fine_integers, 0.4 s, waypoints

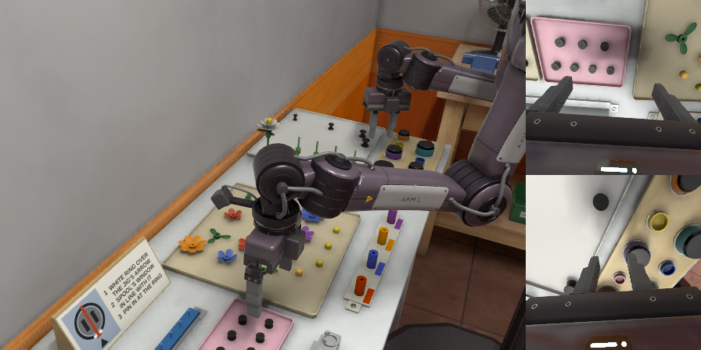R 369 -195 80, 0 -1 -100, -85 -53 1, 38. L 380 481 92, 0 0 -100, 0 -100 0, 110. Base. Camera 149 1059 662, 35 -79 -51, -90 -43 5
36893,-19526,8023,27384,-15241,8,3768,38013,48139,9156,31408,0,-34,11000,0,0,0

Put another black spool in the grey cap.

40491,-7951,6465,29166,-11693,85,3768,38007,48192,9113,31407,1,-17,11000,0,1,0
